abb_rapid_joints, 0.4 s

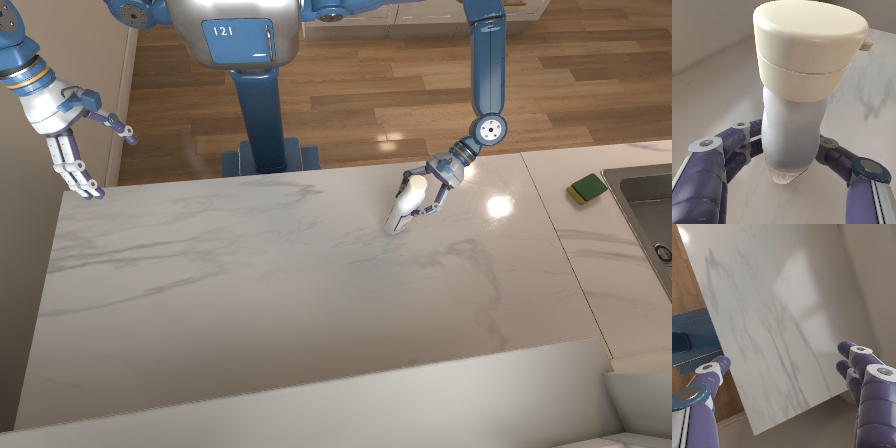R joints 172 12 103 4 -52 9, 542 -225 317, 26 24 -94, 94 -28 19, 118, tips 0 -69 146, 12 66 147, -12 66 147. L joints 143 56 88 14 -48 -19, 584 367 123, 39 -68 -62, -87 -49 0, 39, tips 0 32 145, 12 -25 146, -12 -25 146. Torso joints 774. Camera 939 77 837, -41 13 -90, 15 99 7
T_ROB_R: MoveAbsJ [171.7,11.7,103.4,3.9,-52.3,9.5], vmax, fine, tool0;
T_ROB_R: g_MoveTo 117.9;
T_ROB_R: Set_thumb [0.0,-68.6,146.3];
T_ROB_R: Set_index [11.5,66.5,147.5];
T_ROB_R: Set_middle [-11.5,66.5,147.5];
T_ROB_L: MoveAbsJ [142.6,55.7,88.0,13.8,-48.3,-19.2], vmax, fine, tool0;
T_ROB_L: g_MoveTo 39.4;
T_ROB_L: Set_thumb [0.0,31.8,144.7];
T_ROB_L: Set_index [11.5,-24.5,146.2];
T_ROB_L: Set_middle [-11.5,-24.7,146.1];
Set_torso [774.2];

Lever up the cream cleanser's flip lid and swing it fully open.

T_ROB_R: MoveAbsJ [168.2,6.0,104.7,24.4,-45.6,-15.5], vmax, fine, tool0;
T_ROB_R: g_MoveTo 89.4;
T_ROB_R: Set_thumb [0.0,-56.0,145.6];
T_ROB_R: Set_index [11.5,48.7,146.8];
T_ROB_R: Set_middle [-11.5,48.7,146.8];
T_ROB_L: MoveAbsJ [143.8,45.6,94.8,25.4,-42.4,-21.2], vmax, fine, tool0;
T_ROB_L: g_MoveTo 24.6;
T_ROB_L: Set_thumb [0.0,12.8,139.7];
T_ROB_L: Set_index [11.5,-8.5,142.2];
T_ROB_L: Set_middle [-11.5,-7.8,141.1];
